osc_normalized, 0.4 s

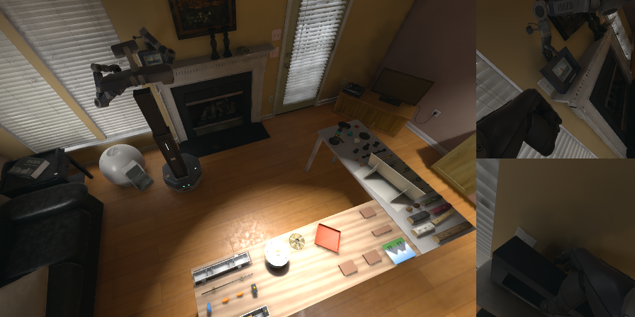R 665 -81 687, 0 0 -100, 100 6 0, 81, tips 15 2 125, 21 94 125, 5 103 125, -12 91 122, -27 92 108. L 419 219 620, 29 -24 -93, -71 60 -37, 0, tips 21 -44 80, 17 -47 124, 6 -43 74, -10 -40 66, -22 -38 60. Base. Camera -1660 -355 1587, 59 -16 -79, -30 -95 -3

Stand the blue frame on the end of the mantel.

[-0.086, -0.006, 0.218, 0.000, 0.000, 0.000, -0.52, 0.000, 0.000, 0.000, 0.000, -0.006, 0.002, -0.004, -0.075, 0.001, 0.000, 0.000, 0.000, 0.000, 0.000, 0.000, 0.000, 0.002, 0.000, 0.000, 0.000, 0.000, 1.00, 0.000, 0.000, 0.000, 0.000, 0.000, 0.000, 0.000, 0.000, 0.000, 0.000, 0.000, 0.000, 0.000, 0.000, 0.000, 0.000, 0.000, 0.000]
